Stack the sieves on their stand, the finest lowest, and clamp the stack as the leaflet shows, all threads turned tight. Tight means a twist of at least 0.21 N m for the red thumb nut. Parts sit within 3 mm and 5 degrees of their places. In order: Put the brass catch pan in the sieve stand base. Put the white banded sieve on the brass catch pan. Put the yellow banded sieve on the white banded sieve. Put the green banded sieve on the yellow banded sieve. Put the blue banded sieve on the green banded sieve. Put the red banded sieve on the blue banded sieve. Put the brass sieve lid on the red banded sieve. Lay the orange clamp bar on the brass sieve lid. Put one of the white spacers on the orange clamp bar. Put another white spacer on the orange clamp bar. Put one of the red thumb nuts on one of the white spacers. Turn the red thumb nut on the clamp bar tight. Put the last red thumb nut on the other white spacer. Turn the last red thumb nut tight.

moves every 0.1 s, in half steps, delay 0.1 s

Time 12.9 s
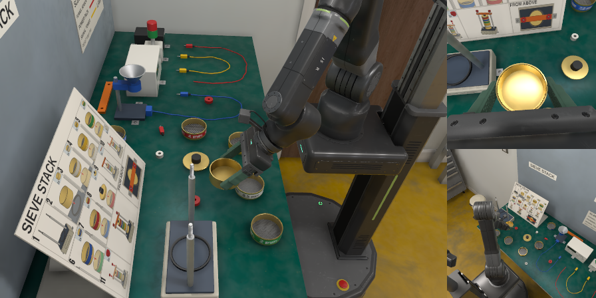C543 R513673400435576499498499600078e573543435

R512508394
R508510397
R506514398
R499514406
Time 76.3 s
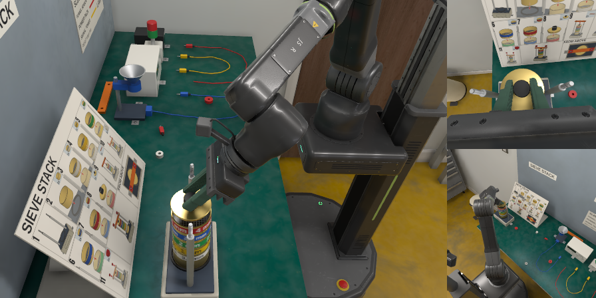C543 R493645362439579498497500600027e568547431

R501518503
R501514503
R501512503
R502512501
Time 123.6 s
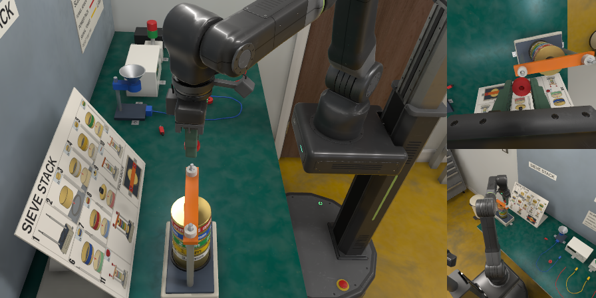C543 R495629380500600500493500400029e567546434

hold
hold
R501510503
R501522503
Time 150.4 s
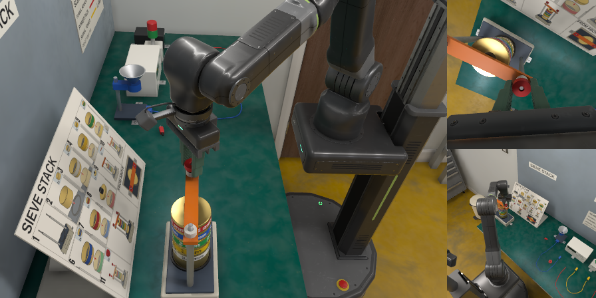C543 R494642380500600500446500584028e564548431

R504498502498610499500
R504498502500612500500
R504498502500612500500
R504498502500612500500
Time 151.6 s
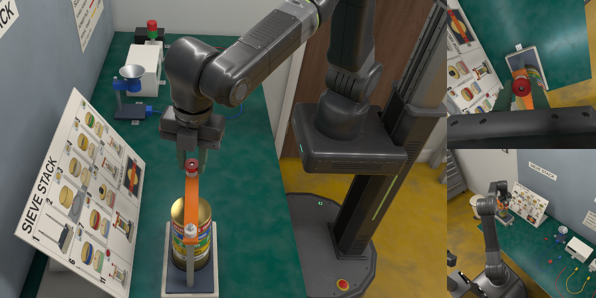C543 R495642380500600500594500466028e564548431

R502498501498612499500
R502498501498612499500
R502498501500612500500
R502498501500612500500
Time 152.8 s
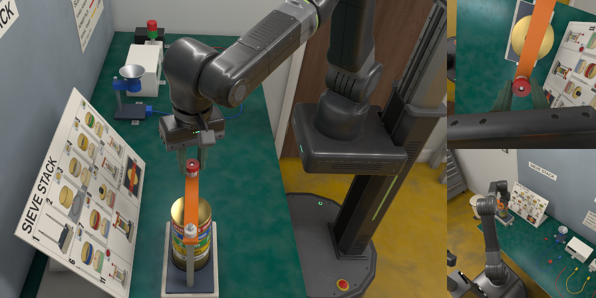C543 R495642380500600500404500472028e564548431

R501498503499612502500
R501498503500604500510
R501498503500568500509
hold
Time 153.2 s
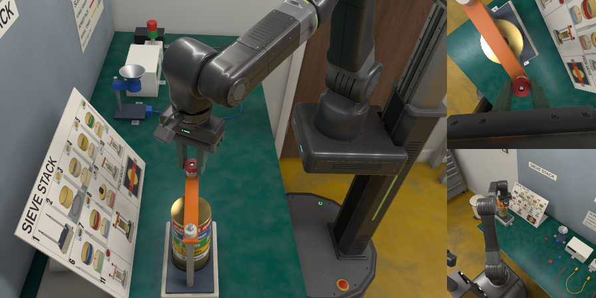C543 R494642380501600500411501546029e564548431

hold
R502498501500494500500
R504498502500464500500
R504500502499434502500
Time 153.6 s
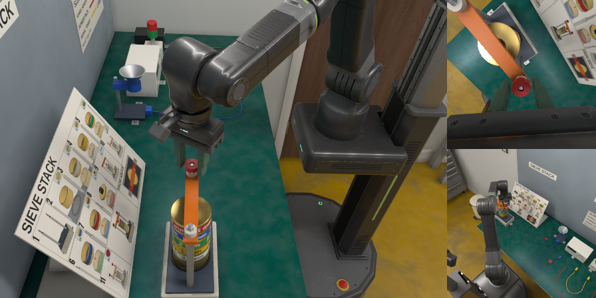C543 R494642380501600500409500541037e564549431

R503498504499418502500
R501498503500414500500
R501498503500414500500
R502498501500416500500
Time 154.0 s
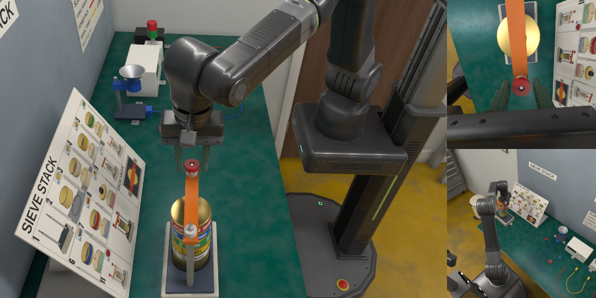C543 R494642380500600500401500488037e564548431

R504498502500416500500
R502498501500420500463
R501498503500450500500
R501498503500482500500
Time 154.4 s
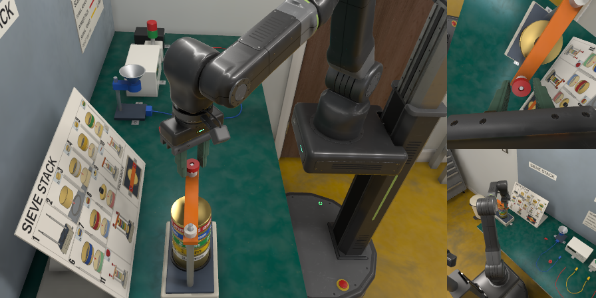C543 R494642380500600500425500433030e564548431

hold
hold
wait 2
R501498503500532500500
R501500503500562500500
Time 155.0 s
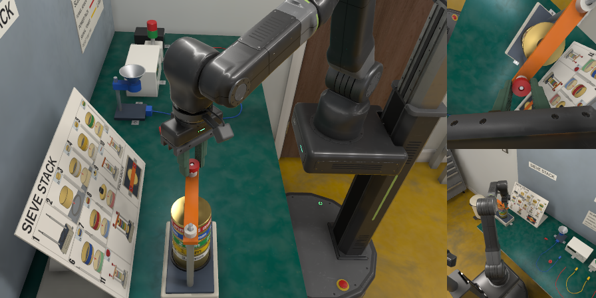C543 R495642380500600500425500434029e564548431

R502500501500576500500
R502498501500576500500
R502498501500578500500
R501500503499574502500
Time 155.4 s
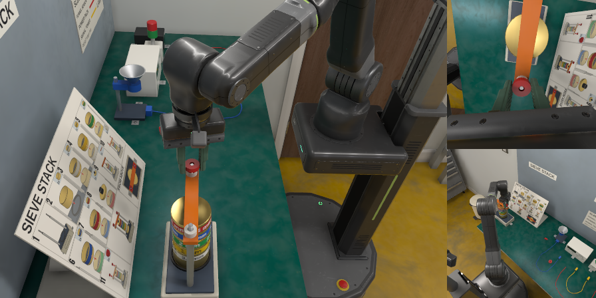C543 R495642380500600501402501483030e564549431

R501500503499548502500
hold
hold
hold
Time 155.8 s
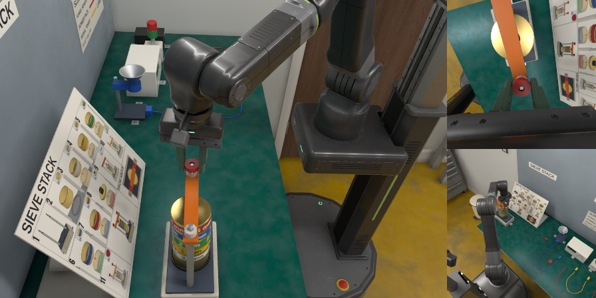C543 R494642380500600500401500511028e564548431

R502498501500514500500
R502498501500526500500
R501498503500522500500
hold
hold
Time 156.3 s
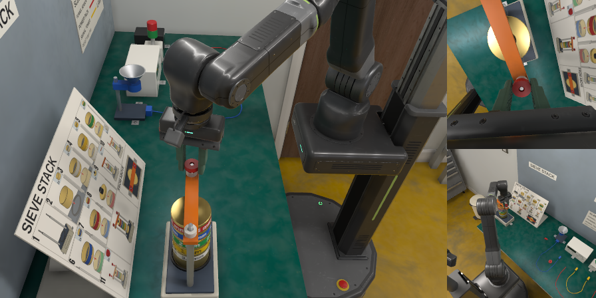C543 R494642379500600500403500522028e564548431

R503498504500502500514
hold
hold
hold
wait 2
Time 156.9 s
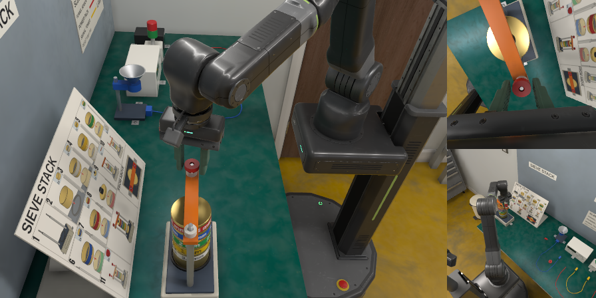C543 R495642380500600500403500523042e564548431

hold
hold
R501480503
R501460507
R504446529500496500500
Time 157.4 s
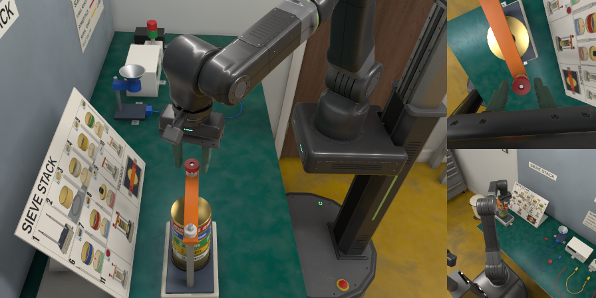C543 R494639380500600500403500523042e564548431

R505446554500490500500
R506462583500482500500
R507484604500478500500
R508500611500478500500
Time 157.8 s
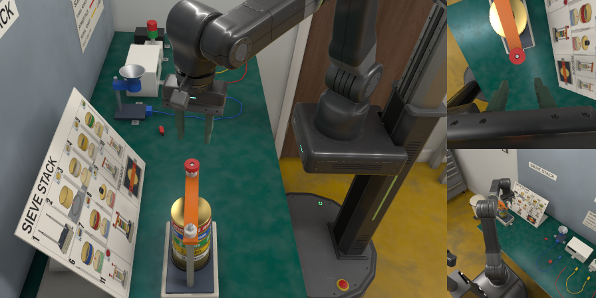C543 R495630396500600500401500512042e570542443

R508508611500480500500
R507518608500480500500
R506526606500480500500
R506532606500480500500
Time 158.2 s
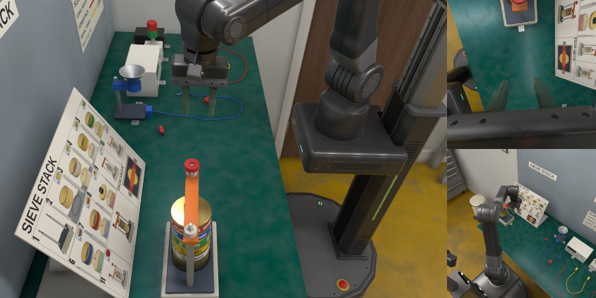C543 R497633416500600500400500498042e574538451

R507538604502482501500
R508542602502482501500
R507544599502482501500
R507546599500484500500
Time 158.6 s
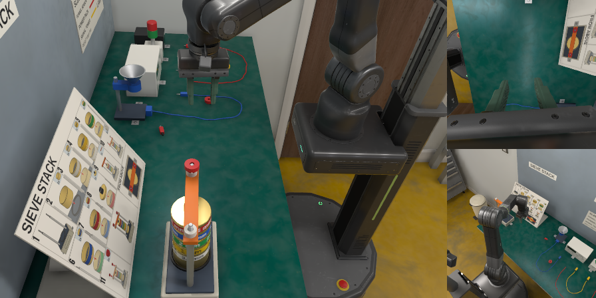C543 R498642438500600500401500484042e575536459

R507548599500486500500
R505548598502486501500
R505546598502486501500
R505546598503486499500
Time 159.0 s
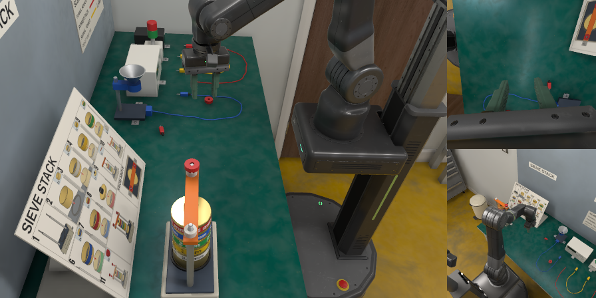C543 R500653459500600499404500473042e573536464

R507548599503486499500
R505548598502486501500
R505546598502486501500
R505548598502488501500
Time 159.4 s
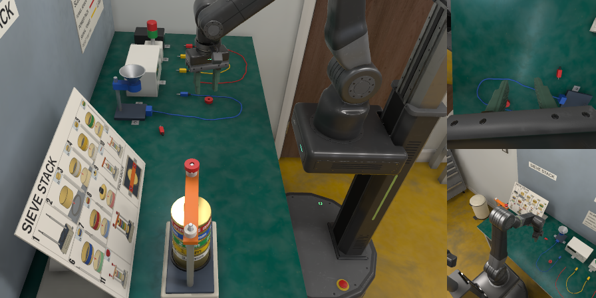C543 R501664483500600500407500462042e564539471

R508548597500488500500
R507548599500486500500
R505548598502486501500
R504550596502484501500
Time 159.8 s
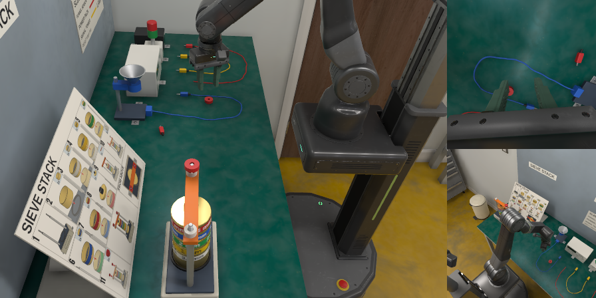C543 R503675504500600499412500453042e555543480

R504552591502484501500
R504556578502490501500
R503558557502494501500
R502550532
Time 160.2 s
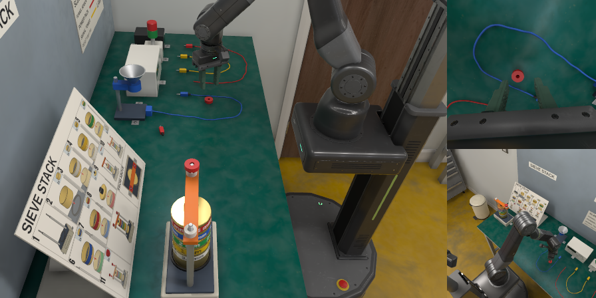C543 R503685520500600499416500446042e547549489

R502536514503498499500
R501518503
hold
hold
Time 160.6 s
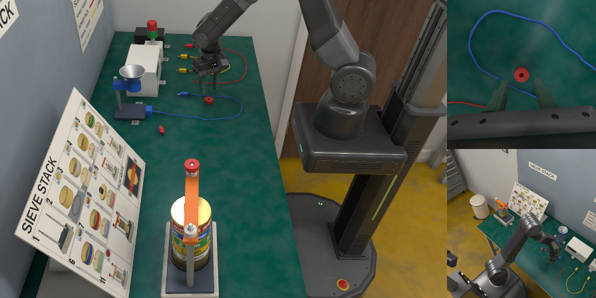C543 R503692523500600500417500445042e541554493

R503498499
hold
hold
R502498496
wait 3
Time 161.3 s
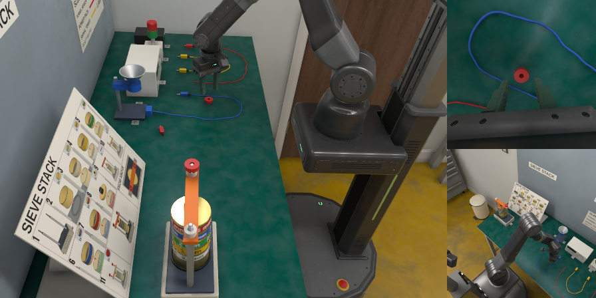C543 R504692523500600500416501445042e541554493

R503514499
R503528499
R503538499
R503540499
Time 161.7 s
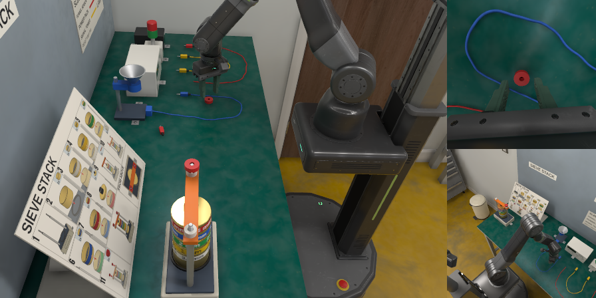C543 R504696523500600500416501445042e538556494

R503536499
R501524498499500502460
R501512498499500502460
R503504499500500500460
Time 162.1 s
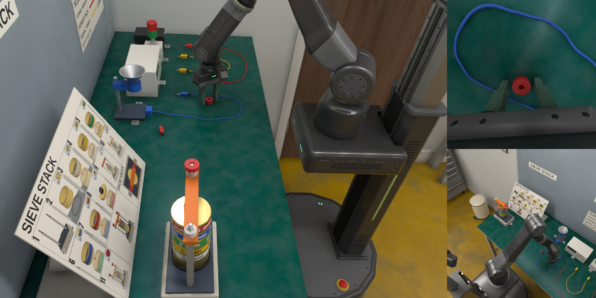C543 R504703522500600500417500445042e533560496

hold
R501498498500500500468
hold
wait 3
R503478499
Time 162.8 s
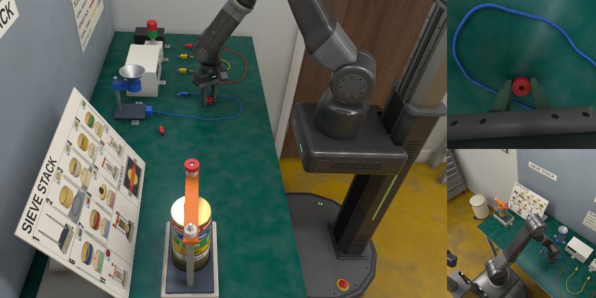C543 R504703522500600500417500445029e533561496

R502456496
R502432483500498500500
R502422468500492500500
R501426449500480500500
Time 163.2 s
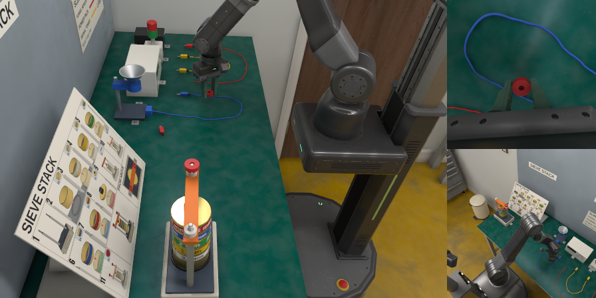C543 R504691519500600500418500443029e542552491

R499440435500470500500
R499452426500464500500
R499460424500462500500
R499464424500462500500
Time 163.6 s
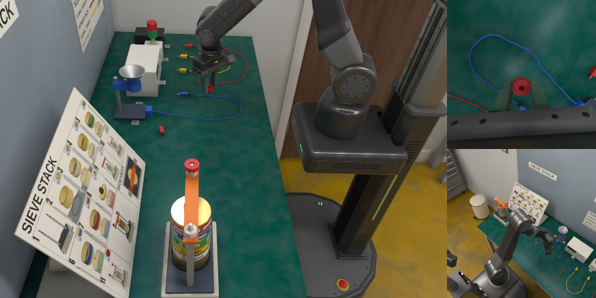C543 R503681506500600501432500427029e549546483

R499466424498462499500
R499464426498462499500
R499464426500462500500
R499464426500462500500
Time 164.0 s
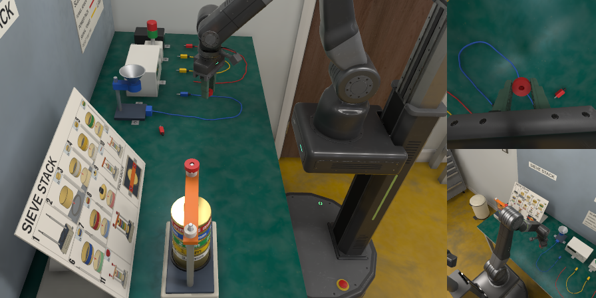C543 R502672488500600501459501409029e558541472

R500466427498462499500
R500466428497462501500
R498466428499462502500
R500464427500462500500
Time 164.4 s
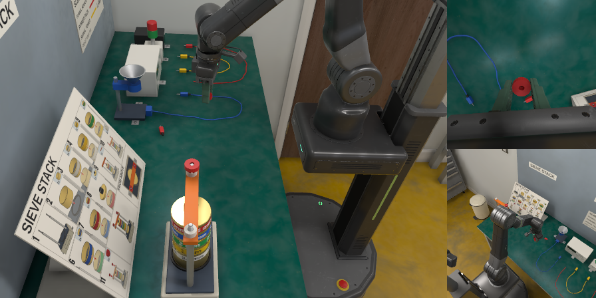C543 R502666474500600500483500401029e563539468

R500466427498462499500
R498466428498462499500
R498466428500462500500
R499464426500462500500
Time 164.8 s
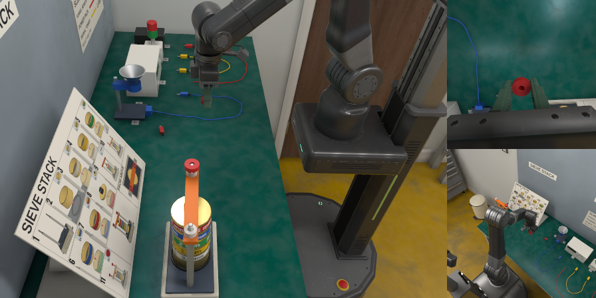C543 R501659458500600500511500401029e569538463

R499462424498464499500
R499462424498464499500
R499464424500462500500
R498464423500462500500
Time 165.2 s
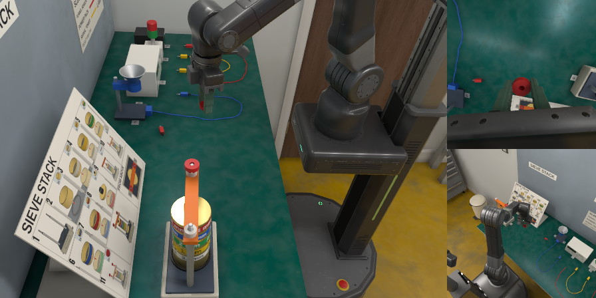C543 R500650440500600501542501409029e573537458

R498464423498462499500
R499462421498462499500
R499460420498462499500
R499460417500462500500
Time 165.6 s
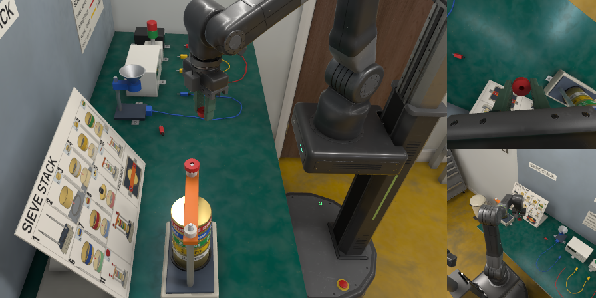C543 R499643425500600500563500422029e574537455

R499460417500462500500
R498460414498462499500
R499460412497464501500
R499462411499464502500
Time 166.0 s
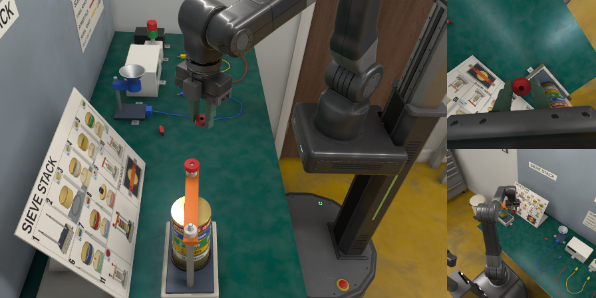C543 R498634406500600500582500443029e573539449

R498466408500462500500
R498470405498462499500
R497474403498462499500
R498480401500462500500
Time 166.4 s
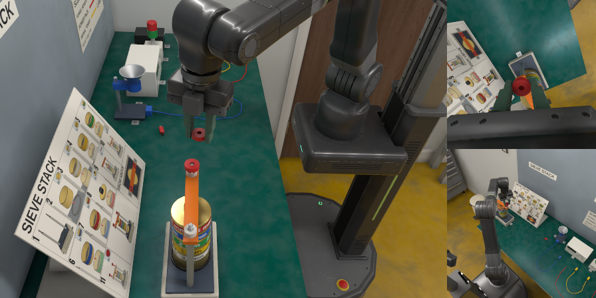C543 R497627383500600500596500472029e569544437

R497488396500462500500
R498498394497462501500
R498504394497464501500
R499508402500472500500
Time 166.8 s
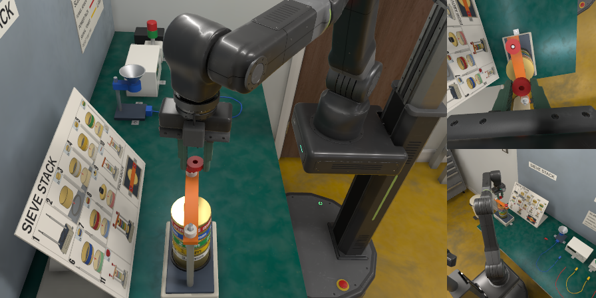C543 R496626362500600500600500497029e565550426

R499510411500480500500
R499510435
R501508458497496501500
R501504480
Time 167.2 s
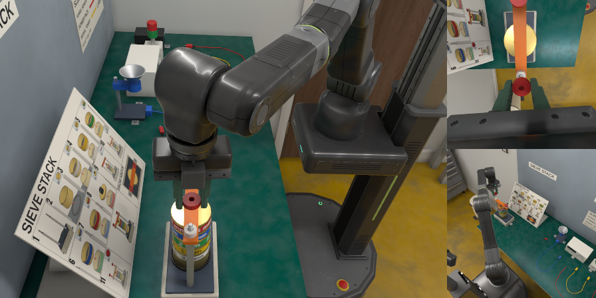C543 R496628345500600501600500509029e561561412

hold
hold
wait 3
R502498505
hold
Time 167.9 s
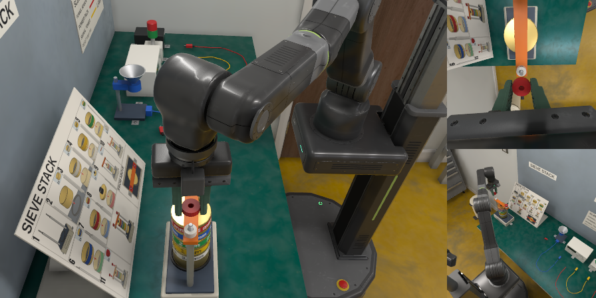C543 R496629343500600500600500510029e560563410

hold
hold
R501510503
R501522503
R501528503
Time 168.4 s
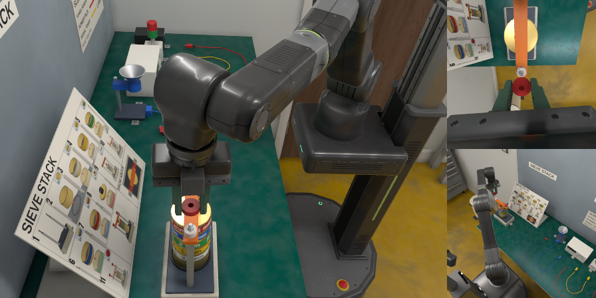C543 R495630344500600500600500509029e560563410

R503528504
R503524504
R504518502
R502514501
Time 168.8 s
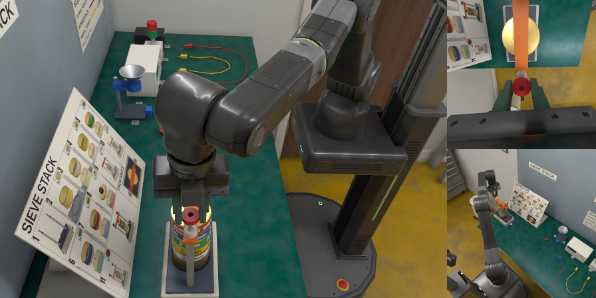C543 R495636344500600500600500509029e560563410

R502514501
R501514503
R503512504
hold
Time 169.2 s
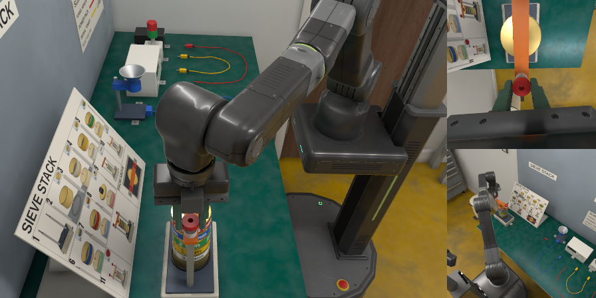C543 R495640344500600500600500509029e560564409

hold
R502500501500544500500
R502500501500590500500
R502500501500608500500
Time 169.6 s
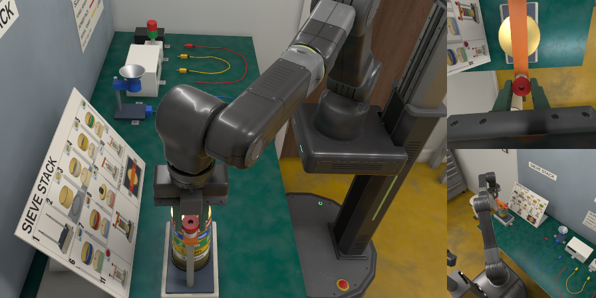C543 R495640344500600500599500488029e559564409

R502500501500608500500
R502500501500608500500
R502500501500608500500
R502500501500608500500
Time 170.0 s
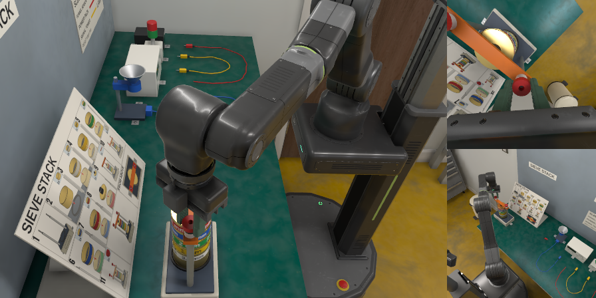C543 R496640344500600500560500420029e559564409

R502500501500608500500
R502500501500608500500
R502500501500608500500
R502500501500608500500
